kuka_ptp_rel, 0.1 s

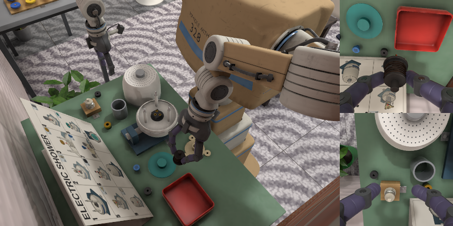R joints 126 26 -115 111 -70 25 84, 369 -207 187, 0 0 -100, 0 100 0, 40, tips 0 -29 146, 0 28 147. L joints 131 26 -114 139 -70 0 117, 357 216 193, 37 5 -93, -14 99 -1, 21, tips 0 18 145, 0 -20 146. Torso joints 462. Base. Camera 565 477 831, -33 -49 -80, -83 56 0

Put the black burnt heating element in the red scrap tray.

R: GRIP(39.7)
L: PTP_REL {A1 -2.81, A2 -0.12, A3 -2.44, A4 -1.94, A5 -1.00, A6 -2.30, A7 4.57}
L: GRIP(6.1)
